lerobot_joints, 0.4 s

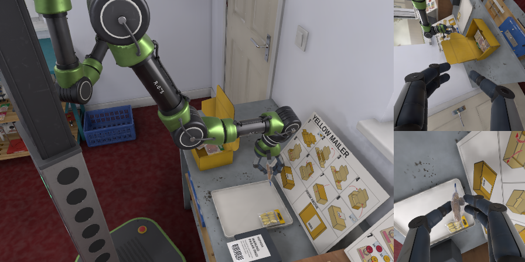R joints 20 15 70 11 -112 22, 505 -364 106, 14 -13 -98, 75 -64 19, 16, tips 0 -18 144, 12 15 147, -12 16 146. L joints 37 -13 126 28 -111 -98, 387 236 325, 36 -83 -42, -2 44 -90, 34, tips 0 26 145, 12 -25 147, -12 -25 147. Torso joints 796. Base. Camera -201 -859 977, 47 62 -63, 79 -62 -3
{"right_j1.pos": 19.8, "right_j2.pos": 15.0, "right_j3.pos": 70.2, "right_j4.pos": 10.6, "right_j5.pos": -112.1, "right_j6.pos": 22.4, "right_grip.pos": 13, "right_thumb_x.pos": 0.0, "right_thumb_y.pos": -17.6, "right_thumb_z.pos": 144.1, "right_index_x.pos": 11.5, "right_index_y.pos": 15.2, "right_index_z.pos": 146.5, "right_middle_x.pos": -11.5, "right_middle_y.pos": 16.1, "right_middle_z.pos": 146.4, "left_j1.pos": 36.9, "left_j2.pos": -12.8, "left_j3.pos": 125.8, "left_j4.pos": 28.3, "left_j5.pos": -110.7, "left_j6.pos": -98.4, "left_grip.pos": 27, "left_thumb_x.pos": 0.0, "left_thumb_y.pos": 26.2, "left_thumb_z.pos": 145.4, "left_index_x.pos": 11.5, "left_index_y.pos": -24.9, "left_index_z.pos": 146.9, "left_middle_x.pos": -11.5, "left_middle_y.pos": -25.2, "left_middle_z.pos": 146.9, "t1.pos": 795.6, "forward.pos": 0.0, "left.pos": 0.0, "turn_left.pos": 0.0}

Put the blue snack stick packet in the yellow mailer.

{"right_j1.pos": 19.6, "right_j2.pos": 15.0, "right_j3.pos": 70.6, "right_j4.pos": 10.8, "right_j5.pos": -112.6, "right_j6.pos": 22.7, "right_grip.pos": 1, "right_thumb_x.pos": 0.0, "right_thumb_y.pos": -3.6, "right_thumb_z.pos": 139.0, "right_index_x.pos": 11.5, "right_index_y.pos": 3.2, "right_index_z.pos": 141.5, "right_middle_x.pos": -11.5, "right_middle_y.pos": 3.1, "right_middle_z.pos": 141.5, "left_j1.pos": 36.9, "left_j2.pos": -12.8, "left_j3.pos": 125.8, "left_j4.pos": 28.3, "left_j5.pos": -110.7, "left_j6.pos": -98.4, "left_grip.pos": 27, "left_thumb_x.pos": 0.0, "left_thumb_y.pos": 25.9, "left_thumb_z.pos": 145.3, "left_index_x.pos": 11.5, "left_index_y.pos": -24.4, "left_index_z.pos": 146.7, "left_middle_x.pos": -11.5, "left_middle_y.pos": -24.5, "left_middle_z.pos": 146.3, "t1.pos": 795.6, "forward.pos": 0.0, "left.pos": 0.0, "turn_left.pos": 0.0}
